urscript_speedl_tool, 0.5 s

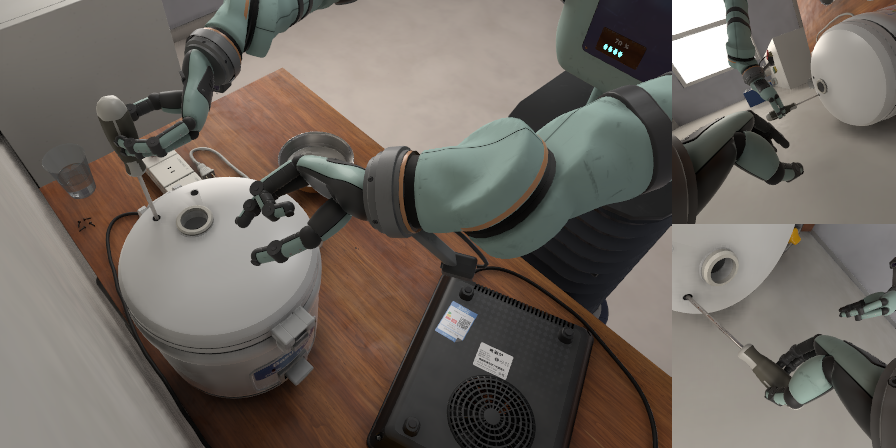R -221 384 402, -90 8 -42, 42 6 -90, 23, tips 12 20 105, 19 56 105, 5 55 105. L -65 351 248, -81 47 -36, 41 0 -91, 15, tips 13 -20 104, 13 -59 105, 5 -37 62. Camera 778, 1 80 59, 100 -1 0

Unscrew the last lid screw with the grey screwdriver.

speedl(in_tool([-0.001, -0.008, 0.000, -0.69, -0.04, -0.06]), a=5) # right
rq_move(228) # right
set_thumb([0.000, 0.000, 0.000]) # right
set_index([0.000, 0.000, 0.000]) # right
set_middle([0.000, 0.000, 0.000]) # right
speedl(in_tool([0.000, -0.002, 0.001, 0.00, 0.00, 0.00]), a=5) # left
rq_move(207) # left
set_thumb([0.000, 0.000, 0.000]) # left
set_index([0.000, 0.000, 0.000]) # left
set_middle([0.000, 0.000, 0.000]) # left
